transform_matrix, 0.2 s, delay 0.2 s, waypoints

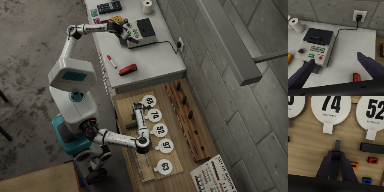R 393 -205 35, 2 0 -100, -22 -97 0, 25. L 619 292 361, 61 9 -79, 14 -99 0, 128. Base. Camera -86 -936 2058, 27 39 -88, 86 -51 4
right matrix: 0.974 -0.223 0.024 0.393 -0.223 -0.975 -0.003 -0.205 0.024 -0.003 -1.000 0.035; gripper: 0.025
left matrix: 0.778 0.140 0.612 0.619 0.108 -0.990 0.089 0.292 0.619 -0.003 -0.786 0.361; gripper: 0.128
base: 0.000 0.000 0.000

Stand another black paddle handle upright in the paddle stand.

right matrix: 0.886 -0.229 0.404 0.447 -0.209 -0.973 -0.094 -0.263 0.415 -0.001 -0.910 0.088; gripper: 0.000
left matrix: 0.777 0.141 0.613 0.618 0.113 -0.990 0.085 0.292 0.619 0.003 -0.786 0.361
base: 0.000 0.000 0.001
